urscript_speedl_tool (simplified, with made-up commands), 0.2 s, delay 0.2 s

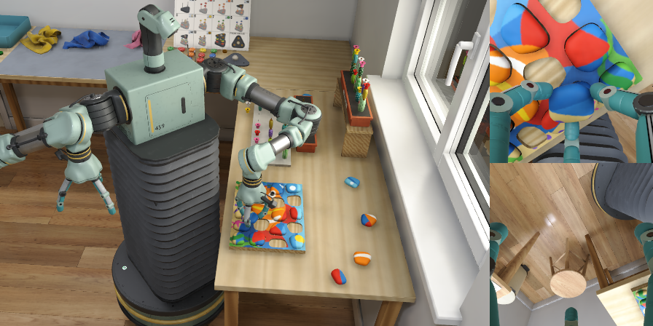R -408 919 967, 0 100 0, 89 0 45, 142, tips 0 -82 147, 71 41 147, -71 41 147. L 45 1110 1094, 0 100 -1, -25 -1 -97, 46, tips 0 31 146, 27 -15 146, -26 -14 146. Base. Camera 1181, 2 63 78, 100 -2 0

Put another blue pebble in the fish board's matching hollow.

right: speedl(in_tool([0.000, 0.000, 0.000, 0.00, 0.00, 0.00]), a=5)
right: rq_move(0)
right: set_thumb([0.000, 0.000, 0.000])
right: set_index([0.000, 0.000, 0.000])
right: set_middle([0.000, 0.000, 0.000])
left: speedl(in_tool([-0.016, -0.203, 0.023, 0.01, 0.01, -0.97]), a=5)
left: rq_move(199)
left: set_thumb([0.000, 0.000, 0.000])
left: set_index([0.000, 0.000, 0.000])
left: set_middle([0.000, 0.000, 0.000])
set_base([0.000, 0.000, 0.00])
